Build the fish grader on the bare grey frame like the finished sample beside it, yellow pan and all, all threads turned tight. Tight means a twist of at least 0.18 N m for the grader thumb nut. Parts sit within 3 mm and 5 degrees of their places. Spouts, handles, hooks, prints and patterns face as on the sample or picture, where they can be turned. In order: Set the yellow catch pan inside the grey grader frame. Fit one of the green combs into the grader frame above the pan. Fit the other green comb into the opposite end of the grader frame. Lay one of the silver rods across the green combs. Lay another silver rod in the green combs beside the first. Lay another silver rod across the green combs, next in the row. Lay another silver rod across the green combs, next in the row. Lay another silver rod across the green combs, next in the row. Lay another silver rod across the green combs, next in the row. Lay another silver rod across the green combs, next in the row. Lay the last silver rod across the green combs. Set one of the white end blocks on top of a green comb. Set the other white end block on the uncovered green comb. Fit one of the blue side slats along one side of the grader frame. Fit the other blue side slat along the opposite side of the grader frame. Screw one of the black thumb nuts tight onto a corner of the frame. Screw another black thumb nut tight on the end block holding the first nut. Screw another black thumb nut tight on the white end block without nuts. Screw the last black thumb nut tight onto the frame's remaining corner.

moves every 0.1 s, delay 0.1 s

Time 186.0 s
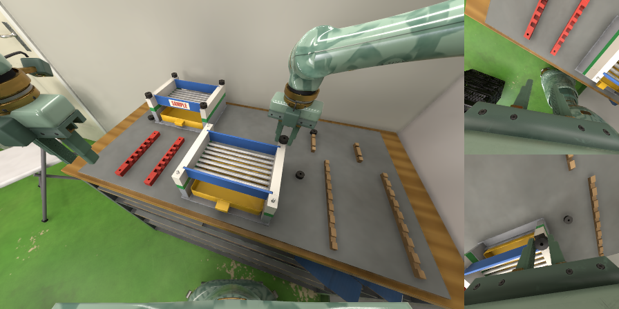C550 R536580330500600500574500433025e592503291 L424560299501600502600499500036e367519254 E500550

R499500500501511501500
hold
hold
R499500500501499501510
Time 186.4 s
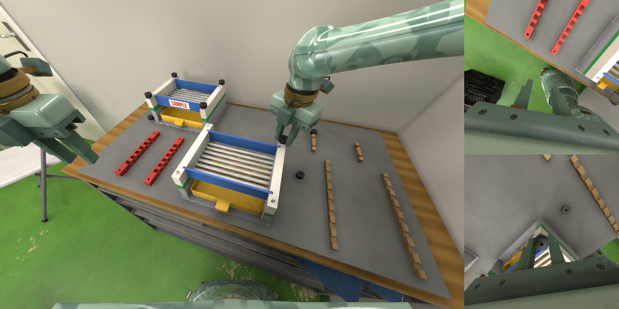C550 R536580330500600500567500426025e592503291 L424560299501600502600499500036e367519254 E500550

hold
hold
R501499499500500501500
R501499499500488501500
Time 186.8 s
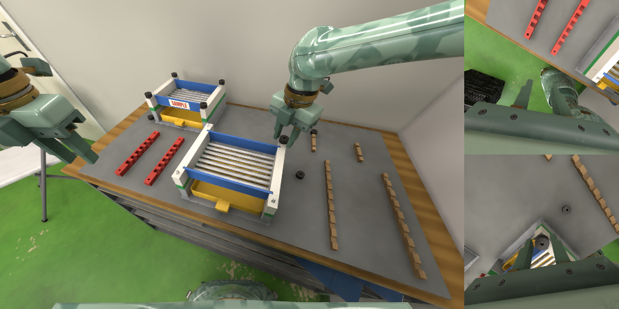C550 R535580330499600501567501426035e593503291 L424560299501600502600499500036e367519254 E500550

R500500500501467500500
R500500500501452499500
R500500500500447499500
R500500500500446500500
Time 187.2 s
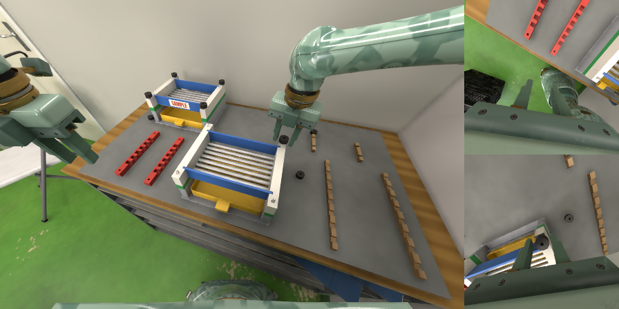C550 R535580330499600501595501470035e596510292 L424560299501600502600499500036e367519254 E500550

R500500500501447500500
R501500499501447500500
R500500499500447499500
R500500500500447499500
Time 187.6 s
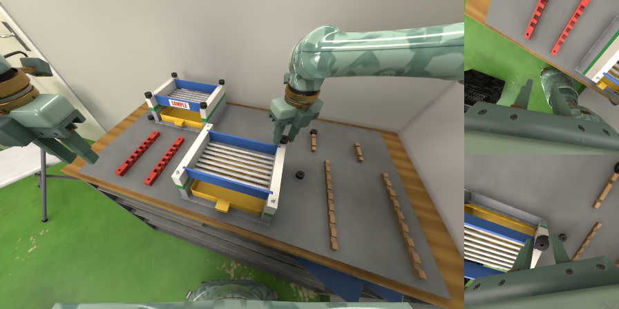C550 R536580330499600501588501548035e598517294 L424560299501600502600499500036e367519254 E500550

R500500500501447500500
R500499499501447500500
R500499499501447499500
R500500499500447499500
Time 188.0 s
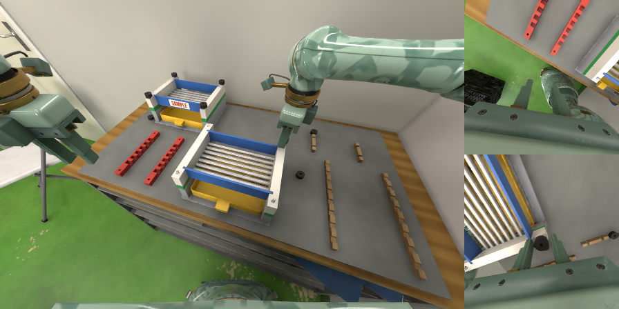C550 R535580330499600501527499596035e599525295 L424560299501600502600499500036e367519254 E500550

R500500499500446500500
R500500500500447500500
R500500500501447500500
R500500499501447500500
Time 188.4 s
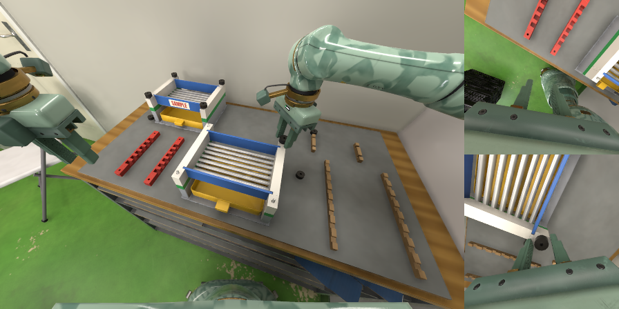C550 R536580330499600500449499586035e599532296 L424560299501600502600499500036e367519254 E500550

R500500499501447499500
R500500499501447499500
R500499499500446500500
R500499500500446500500
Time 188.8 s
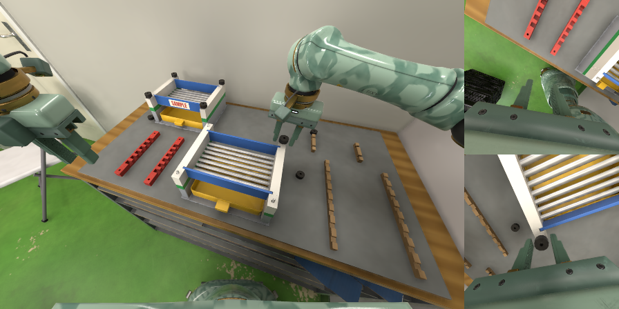C550 R536580330499600501403499522035e599538296 L424560299501600502600499500036e367519254 E500550

R500500500501447500500e496520501
R500500499501447500500
R500500499501447500500
R500500500501447499500
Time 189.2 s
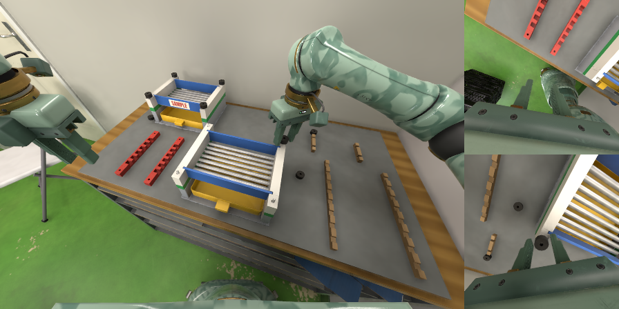C550 R536580330499600501417499445035e597547297 L424560299501600502600499500036e367519254 E500550

R500500500500447499500e497506501
R500500500500459500500e500499500
R500499499500480500500
R500499499
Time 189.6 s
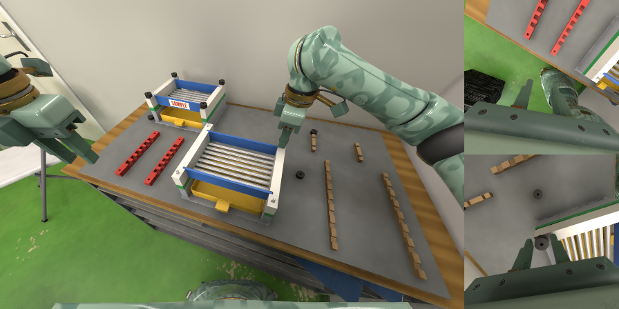C550 R536580330499600501468500405035e596548297 L424560299501600502600499500036e367519254 E500550

hold
R500500500500501500483
hold
hold
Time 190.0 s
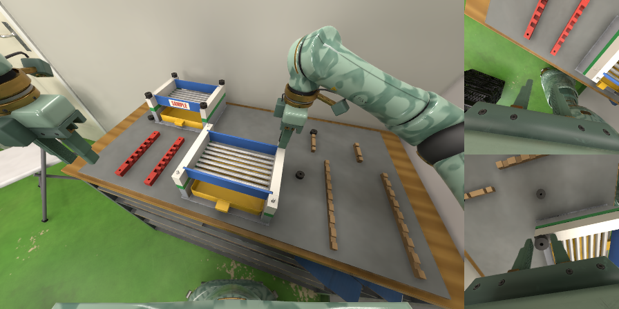C550 R535580330499600500470500405026e596548297 L424560299501600502600499500036e367519254 E500550

hold
R500499499500512500500
R500499499500534500504
R500499499500550500500
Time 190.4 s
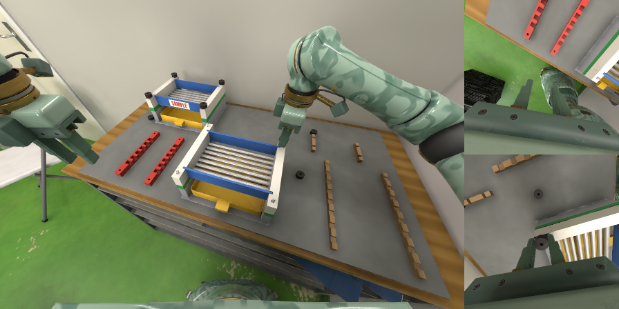C550 R535580330499600501448500414025e597545297 L424560299501600502600499500036e367519254 E500550

R500499499500555500500
R500499499500555500500
R500499499500555501500
R500499499500555501500
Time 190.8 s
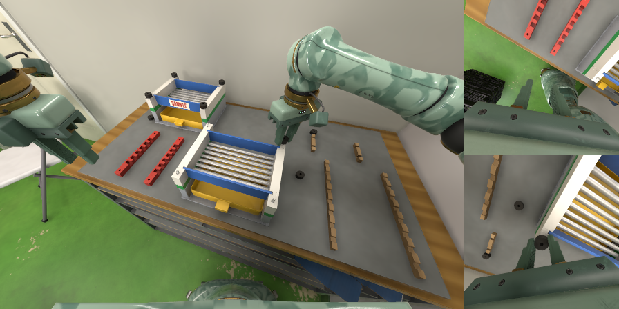C550 R536580330500600501402500480025e599537296 L424560299501600502600499500036e367519254 E500550

R500499499499555501500
R500499499499555501500
R499499499500555501500
R499499499500555501500
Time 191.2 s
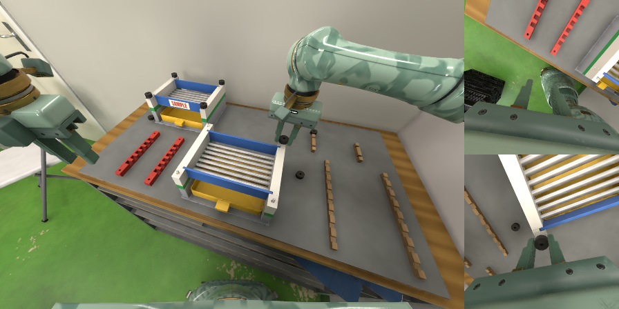C550 R536580330500600501419500559025e599529295 L424560299501600502600499500036e367519254 E500550

R499499499500555502500
R499499499500554502500
R499499499500554501500
R499499499500555501500
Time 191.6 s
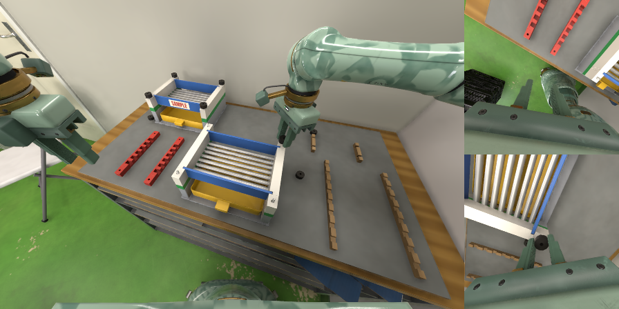C550 R536580330500600501489500599025e599522295 L424560299501600502600499500036e367519254 E500550

R499499500500555501500
R499499500500555501500
R499499500500555501500
R499499500500555501500
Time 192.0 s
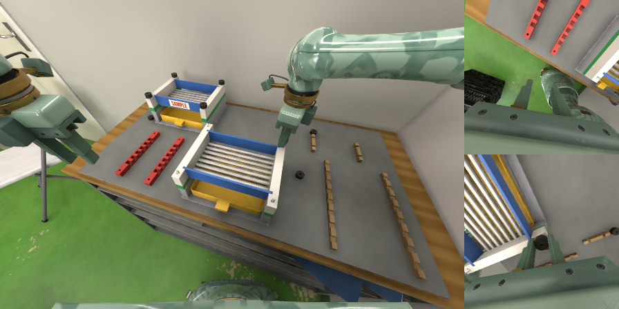C550 R536580330500600500566500575025e597515293 L424560299501600502600499500036e367519254 E500550

R499499500500555501500
R499499500500555502500
R499498500500555501500
R499498501500554501500
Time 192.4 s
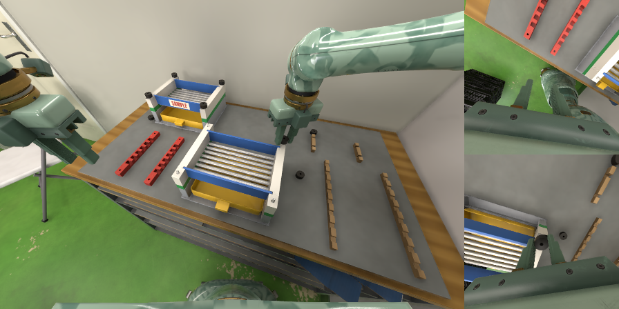C550 R536580330500600500600500502025e594507292 L424560299501600502600499500036e367519254 E500550

R499498501501554501500
R499498501501555501500e496490497
R500498501501555501500e502498498
R500498500501555501500
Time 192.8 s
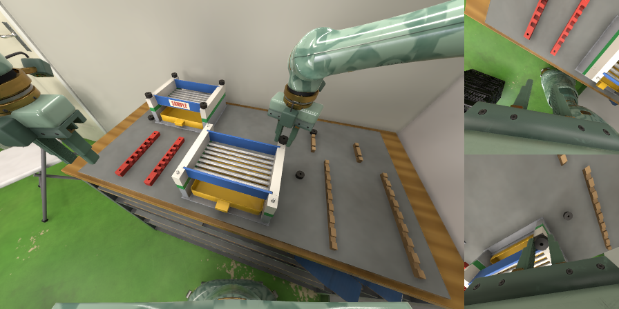C550 R536580330500600500569500428025e592503291 L424561299501600502600499500036e367519254 E500550

R500498500501555501500
R500498500501542501500
R500498500501520501500
R500498500501505501500
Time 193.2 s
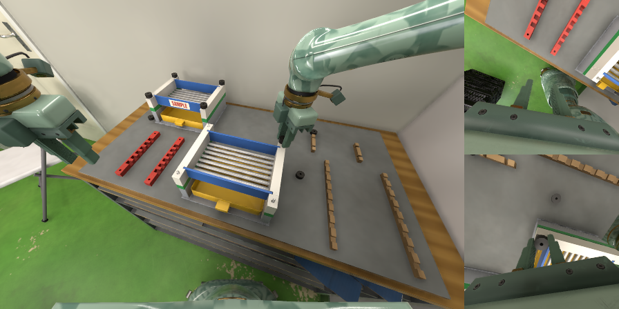C550 R536580330500600500517500401025e589498290 L424561299501600502600499500036e367520254 E500550

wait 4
R500497500
hold
hold
R500497500501500501510
hold
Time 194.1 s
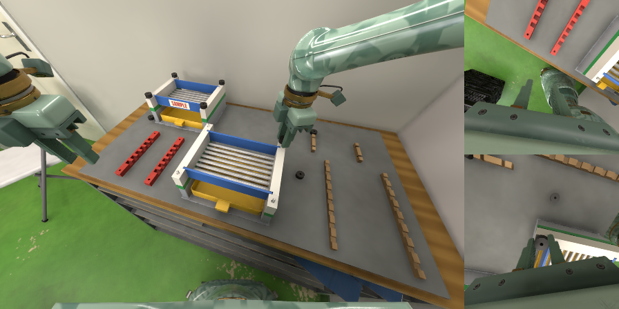C550 R535580330499600500517500401036e589498290 L424561299501600502600499500036e367520254 E500550

hold
hold
R500500499500488500500
R500500499500467500500
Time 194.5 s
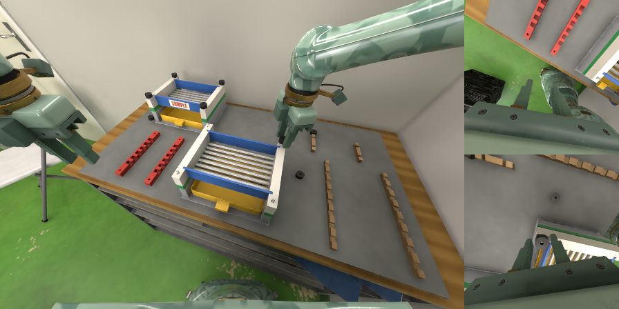C550 R535580330499600501524501403035e590499289 L424561299501600502600499500036e367520254 E500550

R501500499501452500500
R501500500501447500500
R500500500500447499500
R500500500500447499500
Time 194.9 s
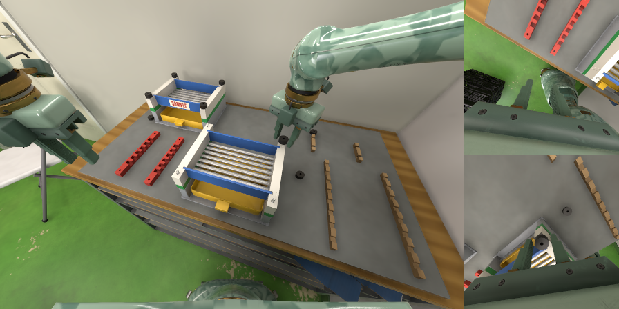C550 R536580331499600501584501446035e594507292 L424561299501600502600499500036e367520254 E500550

R500500499501447500500
R500500499501447500500
R500500499500446499500
R500500500500447499500
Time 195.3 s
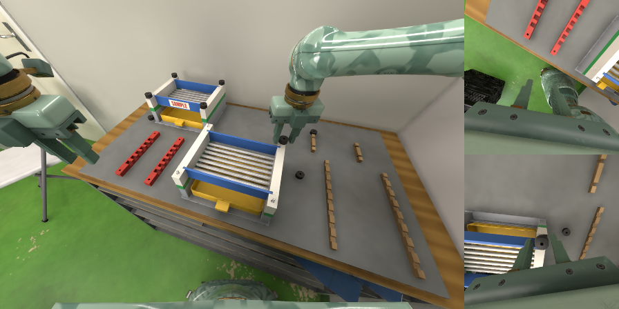C550 R536580330499600501597501524035e597515293 L424561299501600502600499500036e367520254 E500550

R500500500501447500500
R500499499501447500500
R500499499500447500500
R500500499500447499500
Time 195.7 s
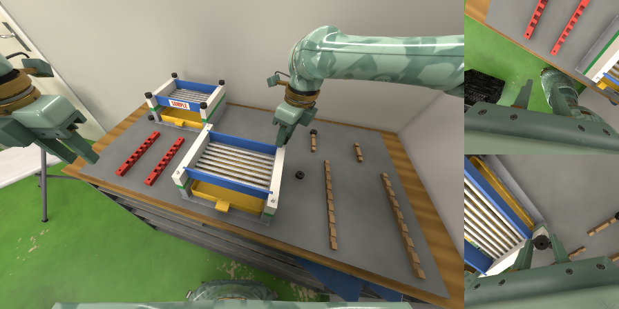C550 R536580330499600501551500586035e599522294 L424561299501600502600499500036e367520254 E500550

R500500499501446499500
R500500499501446500500
R500500500500447500500
R500500500500447499500
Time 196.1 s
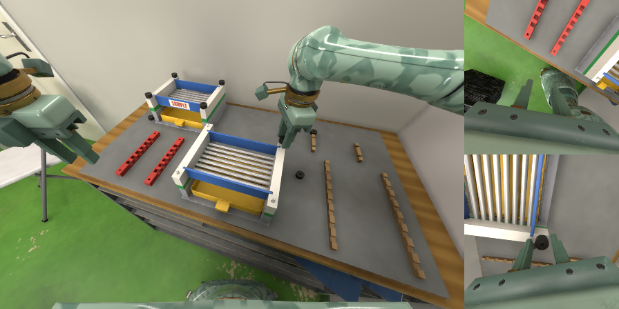C550 R536580330499600501473499596035e600529295 L424561299501600502600499500036e367520254 E500550

R500500499501447500500
R500499499501447500500
R500499499501447500500
R500500500501447499500
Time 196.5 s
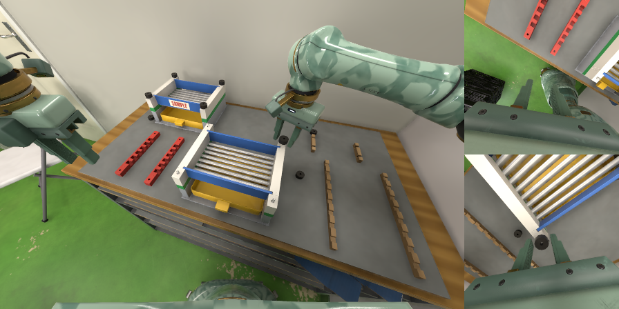C550 R536580330499600501412498547035e599536296 L424561299501600502600499500036e367520254 E500550

R500500500501447499500
R500500499500447500500e496520502
R500500499500447500500
R500500500500447500500
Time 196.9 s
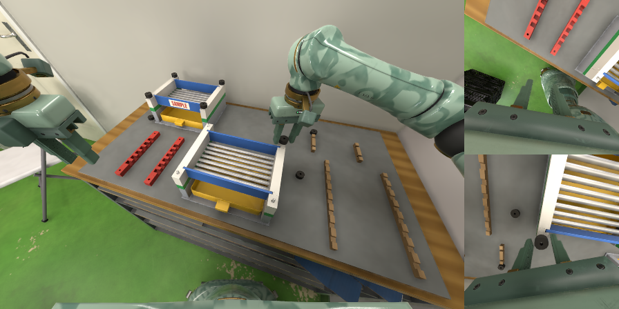C550 R536580330499600500405499469035e598544297 L424560299501600502600499500036e367519254 E500550

R500499500501459499500
R500500499501480500500
R500500499500495500500
hold
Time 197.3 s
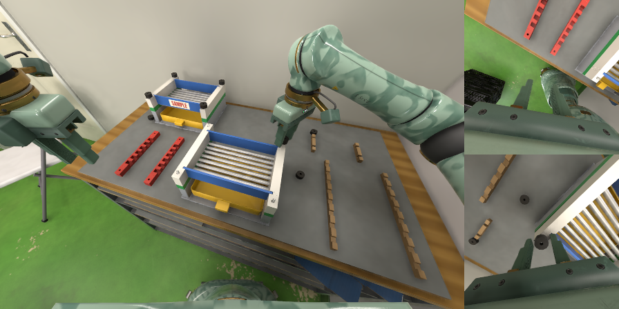C550 R536580330499600501423500436035e597547297 L424560299501600502600499500036e367519254 E500550

R500499499500500500483
hold
hold
hold
R500499499500512500500
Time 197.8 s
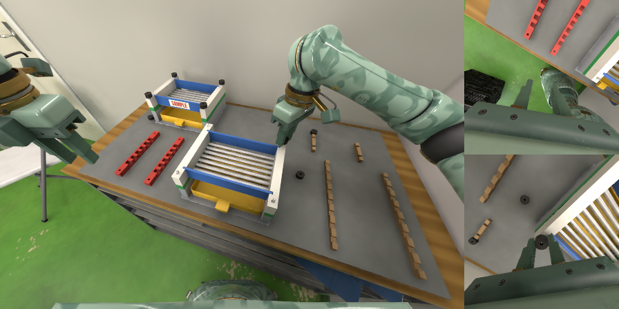C550 R536580330499600501423500436025e597547297 L424560299501600502600499500036e367519254 E500550

R500499499500533500504
R500499499500548500500e504487499
R500499499500552500500
R500499499499552501500
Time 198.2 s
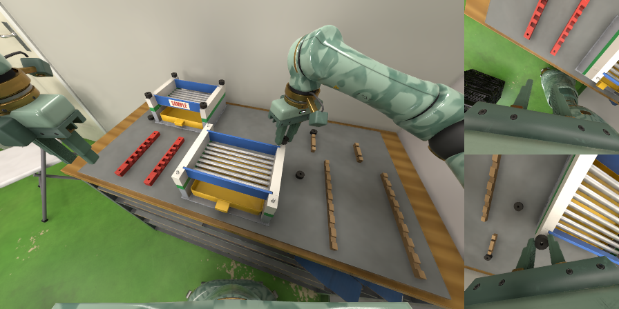C550 R536580330499600501402500482025e598541296 L424560299501600502600499500036e367519254 E500550

R500499499499552501500
R500499499499552501500
R500499499499552501500
R500499499500552501500
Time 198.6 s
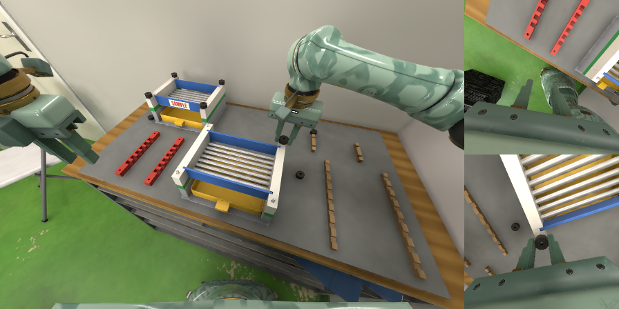C550 R536580330500600501418499557025e599534296 L424560299501600502600499500036e367519254 E500550

R499499500500552501500
R499499500500552501500
R499499500500552501500
R499499500500552502500
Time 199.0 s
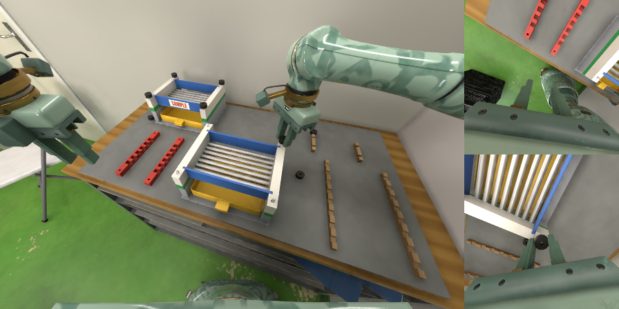C550 R536580330500600501483499598025e599526295 L424560299501600502600499500036e367519254 E500550

R499499500500552502500
R499499500500552501500
R499499500500552501500
R499499500500552501500
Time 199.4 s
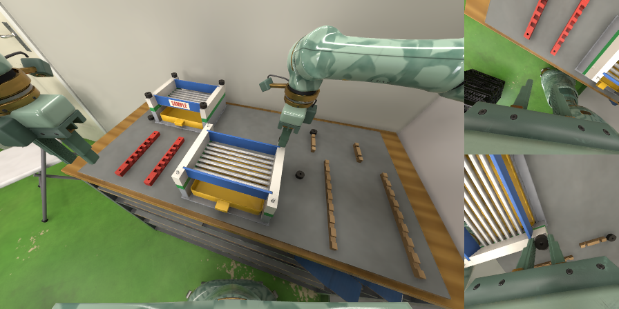C550 R536580330500600501557499582025e598519294 L424560299501600502600499500036e367519254 E500550

R499499500500552501500
R499499500500552501500
R499499500500552502500
R499499500500552502500
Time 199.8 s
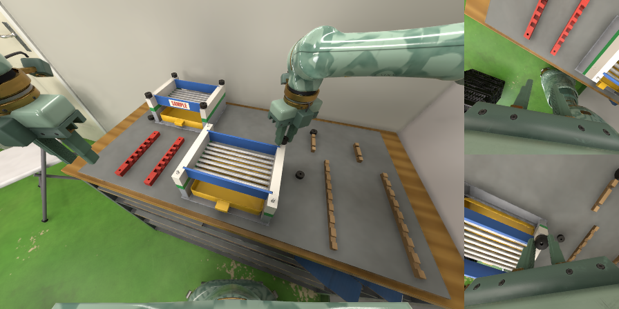C550 R536580330500600501599500517025e596512293 L424560299501600502600499500036e367519254 E500550

R499499500500552502500
R500499500500540502500
R500499500500520501500
hold
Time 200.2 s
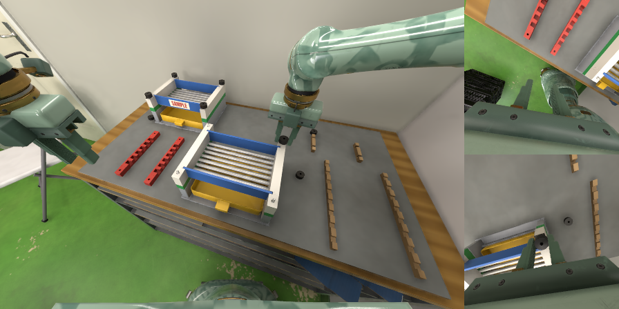C550 R536580330500600500589500454025e594507292 L424560299501600502600499500036e367519254 E500550

hold
R500498500501500501510
hold
hold
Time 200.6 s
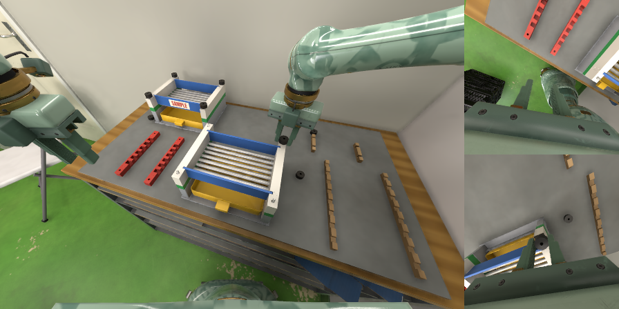C550 R536580330500600501588500452036e595507291 L424560299501600502600499500036e367519254 E500550

hold
R500500500500496501500
R500500500500478500500
R500500499500458500500
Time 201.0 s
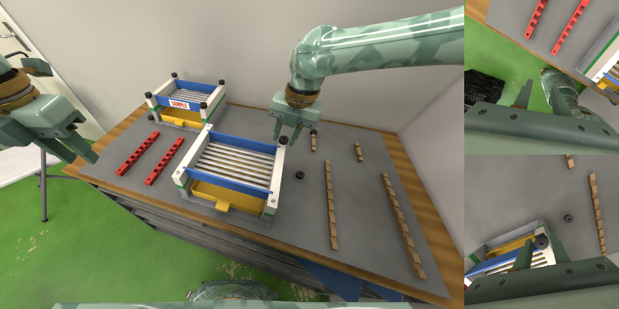C550 R536579330499600501591501458035e596508292 L424560299501600502600499500036e367519254 E500550

R500500499500449499500
R500500500501448499500
R500500500501449500500
R500500499500449500500
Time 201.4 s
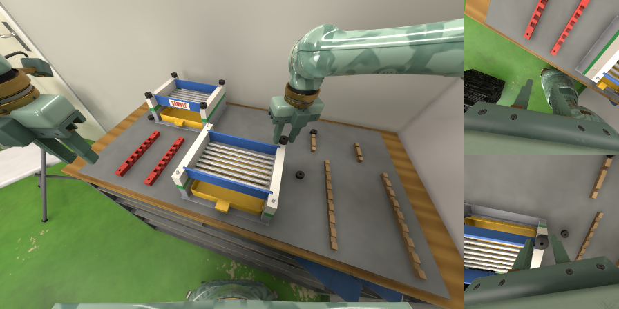C550 R536580330499600501595500531035e598516293 L424560299501600502600499500036e367519254 E500550

R500500499500448499500
R500500500501448499500
R500500500501448500500
R500500499500448500500
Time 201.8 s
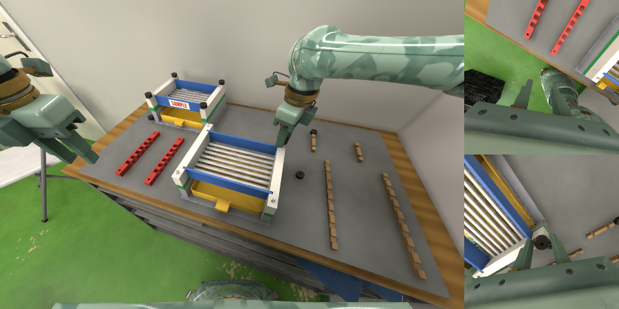C550 R536580330499600501545499589035e599523294 L424560299501600502600499500036e367519254 E500550

R500500499500448500500
R500500499501448499500
R500500499501448499500
R500499499500448500500
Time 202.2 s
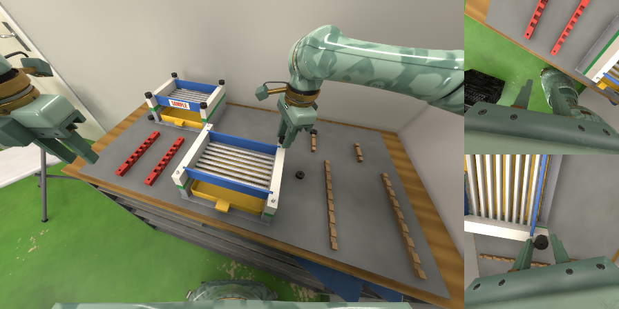C550 R536580330499600501469499595035e600530295 L424560299501600502600499500036e367519254 E500550

R500499500500448500500
R500500500501448500500
R500500499501449500500
R500500499501449499500
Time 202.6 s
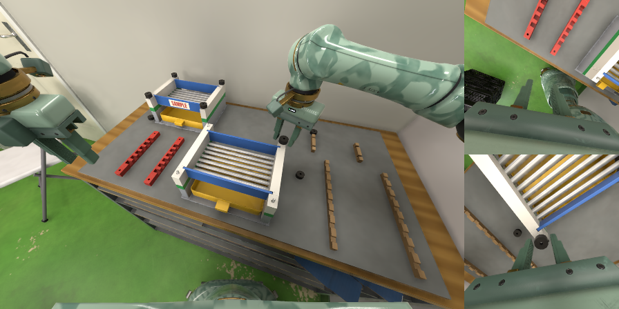C550 R536580330499600501411499545035e599537296 L424560299501600502600499500036e367519254 E500550

R500500500501448499500e496519502
R500500500500448500500
R500500499500448500500
R500499499501448500500
